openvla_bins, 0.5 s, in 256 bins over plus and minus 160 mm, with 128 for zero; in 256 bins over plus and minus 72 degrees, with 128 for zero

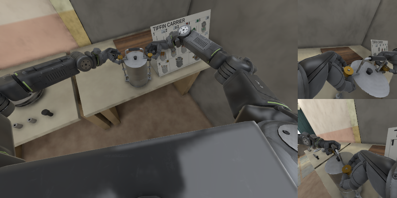R 1 -228 592, -55 81 20, -75 -59 30, 13, tips 14 20 90, 15 55 92, 5 36 62, -9 34 56, -18 33 50. L -145 -221 591, 82 16 54, 13 88 -45, 15, tips 14 -17 91, 15 -53 92, 5 -36 62, -8 -33 55, -18 -33 50. Base. Camera 616, 0 -46 -89

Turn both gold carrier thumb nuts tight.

127 127 128 128 143 155 0 131 147 117 132 111 116 128 128 123 128 128 125 128 128 125 128 130 127 128 143 157 0 129 115 123 131 139 122 128 128 126 128 128 126 128 128 126 128 128 128
